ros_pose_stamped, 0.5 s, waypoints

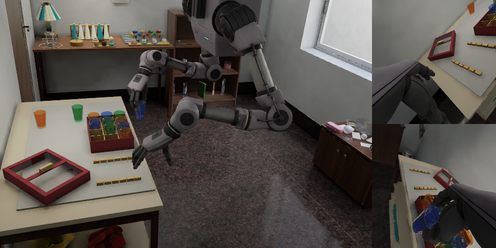R 294 -204 184, 0 0 -100, 70 71 0, 48, tips 15 14 124, 23 76 125, 5 77 126, -12 43 56, -28 40 51. L 346 319 192, 0 0 -100, -96 28 0, 96, tips 15 12 123, 26 -105 124, 5 -106 125, -16 -106 122, -40 -102 103. Base. Camera 584 1314 862, -29 -84 -45, -95 30 6
right_pose: {position: {x: 0.2944, y: -0.2041, z: 0.1838}, orientation: {x: -0.381, y: -0.925, z: 0.001, w: 0.002}}
right_gripper: {position: 0.0481}
right_thumb: {thumb_x: 0.0152, thumb_y: 0.0136, thumb_z: 0.1242}
right_index: {index_x: 0.0231, index_y: 0.0764, index_z: 0.1252}
right_middle: {middle_x: 0.0050, middle_y: 0.0770, middle_z: 0.1256}
right_ring: {ring_x: -0.0118, ring_y: 0.0428, ring_z: 0.0560}
right_little: {little_x: -0.0278, little_y: 0.0402, little_z: 0.0509}
left_pose: {position: {x: 0.3464, y: 0.3186, z: 0.1918}, orientation: {x: -0.601, y: 0.799, z: -0.001, w: 0.001}}
left_gripper: {position: 0.0960}
left_thumb: {thumb_x: 0.0150, thumb_y: 0.0120, thumb_z: 0.1231}
left_index: {index_x: 0.0259, index_y: -0.1054, index_z: 0.1244}
left_middle: {middle_x: 0.0050, middle_y: -0.1062, middle_z: 0.1253}
left_ring: {ring_x: -0.0161, ring_y: -0.1063, ring_z: 0.1217}
left_little: {little_x: -0.0397, little_y: -0.1020, little_z: 0.1032}
base: {forward: 0.0000, left: 0.0000, turn_left: 0.000}

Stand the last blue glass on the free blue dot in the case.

right_pose: {position: {x: 0.2974, y: -0.2028, z: 0.1846}, orientation: {x: -0.381, y: -0.924, z: 0.001, w: 0.002}}
right_gripper: {position: 0.0333}
right_thumb: {thumb_x: 0.0163, thumb_y: 0.0287, thumb_z: 0.1222}
right_index: {index_x: 0.0222, index_y: 0.0688, index_z: 0.1242}
right_middle: {middle_x: 0.0050, middle_y: 0.0690, middle_z: 0.1240}
right_ring: {ring_x: -0.0117, ring_y: 0.0428, ring_z: 0.0560}
right_little: {little_x: -0.0276, little_y: 0.0403, little_z: 0.0509}
left_pose: {position: {x: 0.3495, y: 0.3200, z: 0.1928}, orientation: {x: -0.601, y: 0.799, z: -0.001, w: 0.001}}
base: {forward: 0.1085, left: 0.0616, turn_left: -0.002}
